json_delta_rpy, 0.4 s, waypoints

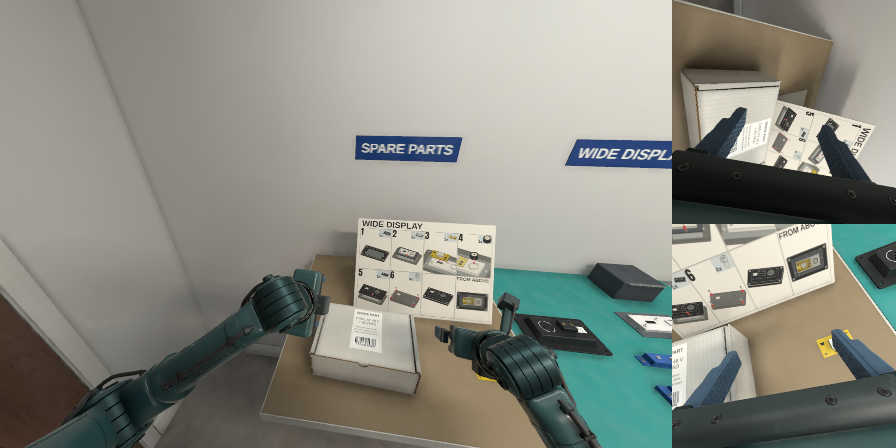R 487 -209 151, 71 -7 -70, -10 -99 0, 107. L 480 122 210, 71 -5 -70, 70 -4 71, 85. Base. Camera 119 16 606, 87 15 -47, 17 -98 0

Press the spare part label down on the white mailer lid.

{"right": {"position": {"x": -0.2, "y": 0.3, "z": 0.0}, "rotation": {"roll": -0.1, "pitch": 0.0, "yaw": 0.0}, "grip": 1.00}, "left": {"position": {"x": -2.1, "y": 75.6, "z": 8.7}, "rotation": {"roll": 0.4, "pitch": 0.3, "yaw": -1.5}, "grip": 1.00}, "base": {"forward": -0.1, "left": 0.0, "turn_left": 0.0}}
